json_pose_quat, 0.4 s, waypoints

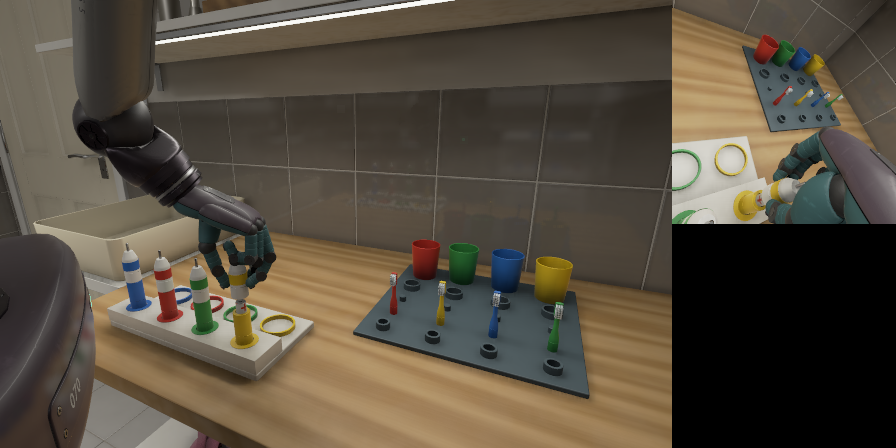R 310 242 133, -1 -1 -100, 98 -22 -1, 17, tips 16 29 124, 21 61 125, 5 62 125, -10 40 66, -21 39 60. Base. Camera 196 -241 351, 46 84 -29, 87 -49 -3
{"arm": {"position": [0.310, 0.242, 0.133], "rotation": [0.001, -0.780, -0.626, 0.005], "gripper": 0.017, "thumb": [0.016, 0.029, 0.124], "index": [0.021, 0.061, 0.125], "middle": [0.005, 0.062, 0.125], "ring": [-0.010, 0.040, 0.066], "little": [-0.021, 0.039, 0.060]}, "base": [0.000, 0.000, 0.000]}

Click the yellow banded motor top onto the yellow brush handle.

{"arm": {"position": [0.310, 0.241, 0.111], "gripper": 0.003, "thumb": [0.016, 0.040, 0.122], "index": [0.020, 0.055, 0.123], "middle": [0.005, 0.059, 0.124]}}
